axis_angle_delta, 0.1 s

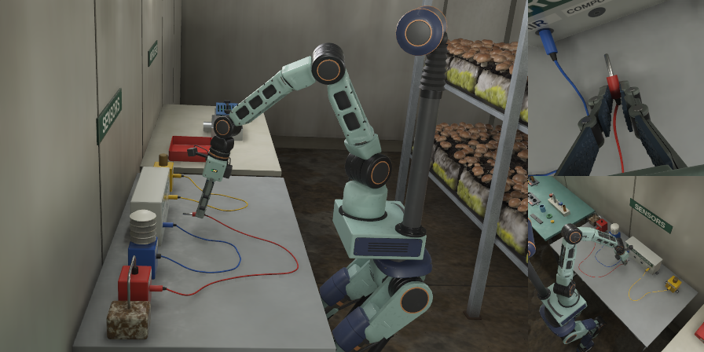R 530 -34 73, 25 -2 -97, -5 -100 0, 14. Base. Camera 507 1724 802, -9 -94 -33, -100 7 6

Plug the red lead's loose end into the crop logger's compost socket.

position: 1.2 0.8 -0.6; rotation: 0.11 -0.13 0.99 2.4; gripper: 0.0
base: 0.0 0.0 0.0
